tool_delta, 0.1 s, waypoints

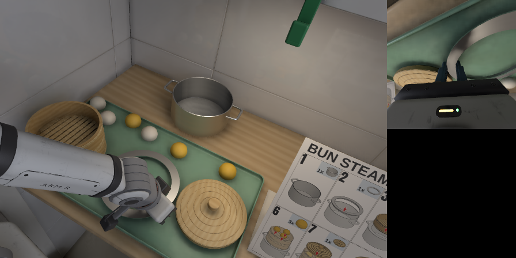R 1 612 317, 28 92 28, -72 0 70, 20. Camera 1432, 9 72 69, 99 -13 0

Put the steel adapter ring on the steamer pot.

R496500491501501499491
